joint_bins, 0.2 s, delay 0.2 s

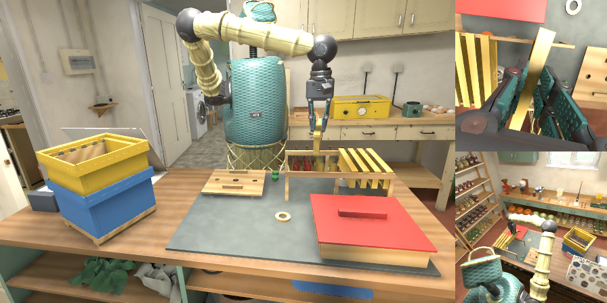R joints 126 5 64 89 -52 -72 -92, 690 196 278, 1 0 -100, -30 -95 -1, 19. Torso joints 609. Base. Camera 1518 -20 497, -94 -10 -34, -8 99 -7

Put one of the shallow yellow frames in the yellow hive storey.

133 141 121 135 129 127 138 23 128 128 128 128
